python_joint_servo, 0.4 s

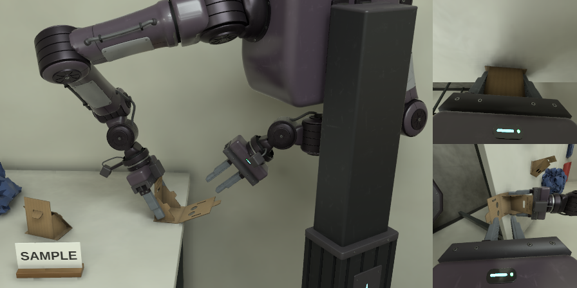R joints -5 21 -90 115 46 -41 82, 203 143 97, 49 57 -66, 43 50 75, 25. L joints 60 63 -102 101 -58 8 171, 288 242 21, -32 -35 -88, 74 -67 -1, 70. Torso joints 863. Base. Camera -831 787 660, 79 -49 -36, -53 -85 1
right.servo_j([-0.086, 0.370, -1.569, 2.011, 0.802, -0.717, 1.424])
right.gripper.move(0.025)
left.servo_j([1.048, 1.108, -1.780, 1.761, -1.013, 0.139, 2.986])
left.gripper.move(0.070)
torso.move(0.863)
base.move(0.000, 0.000, 0.000)

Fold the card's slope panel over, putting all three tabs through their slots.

right.servo_j([-0.095, 0.397, -1.578, 2.017, 0.799, -0.679, 1.437])
left.servo_j([1.048, 1.107, -1.781, 1.760, -1.013, 0.139, 2.985])
left.gripper.move(0.068)
